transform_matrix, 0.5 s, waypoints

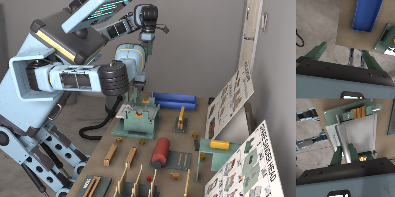R 385 -54 112, 0 -2 -100, 100 2 0, 23. L 386 281 211, 0 0 -100, 0 -100 0, 110. Base. Camera 713 -1554 752, -16 91 -38, 98 19 4
right matrix: -0.020 1.000 0.004 0.385 1.000 0.021 -0.017 -0.054 -0.017 0.004 -1.000 0.112; gripper: 0.023
left matrix: 1.000 0.001 0.002 0.386 0.001 -1.000 -0.002 0.281 0.002 0.002 -1.000 0.211; gripper: 0.110
base: 0.000 0.000 0.000

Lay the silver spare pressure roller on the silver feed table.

right matrix: -0.017 1.000 0.004 0.385 1.000 0.017 -0.016 -0.054 -0.016 0.004 -1.000 0.106; gripper: 0.012
left matrix: 1.000 0.000 0.000 0.387 0.000 -1.000 -0.001 0.280 0.000 0.001 -1.000 0.212
base: 0.001 0.000 0.000
